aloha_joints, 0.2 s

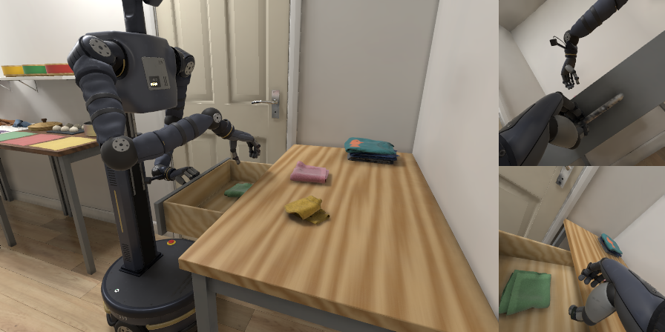R joints 35 25 -63 111 33 -55 13, 445 61 858, 11 18 -98, 52 83 21, 50, tips 15 15 124, 21 79 126, 4 80 125, -13 80 121, -28 82 109. L joints -28 19 -60 82 -125 -72 129, 212 52 705, 81 -8 -58, -58 6 -81, 0, tips 16 -42 122, 19 -56 124, 5 -55 124, -12 -55 121, -28 -58 109. Torso joints 718. Base. Camera 849 -879 1172, -36 88 -32, 93 37 -2
[-0.495, 0.337, -1.044, 1.437, -2.184, -1.258, 2.256, 0.00, 0.016, -0.042, 0.122, 0.019, -0.056, 0.124, 0.005, -0.055, 0.124, -0.012, -0.055, 0.121, -0.028, -0.058, 0.109, 0.615, 0.433, -1.103, 1.936, 0.582, -0.954, 0.226, 0.52, 0.015, 0.015, 0.124, 0.021, 0.079, 0.126, 0.004, 0.080, 0.125, -0.013, 0.080, 0.121, -0.028, 0.082, 0.109, 0.718, 0.000, 0.000, 0.000]

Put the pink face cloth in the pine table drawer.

[-0.510, 0.341, -1.053, 1.444, -2.193, -1.269, 2.254, 0.00, 0.019, -0.066, 0.109, 0.020, -0.042, 0.118, 0.005, -0.050, 0.122, -0.012, -0.052, 0.120, -0.027, -0.057, 0.108, 0.606, 0.366, -1.051, 1.908, 0.451, -1.038, 0.358, 0.50, 0.015, 0.015, 0.124, 0.021, 0.078, 0.126, 0.004, 0.079, 0.125, -0.013, 0.080, 0.121, -0.028, 0.082, 0.109, 0.718, 0.000, 0.000, 0.000]
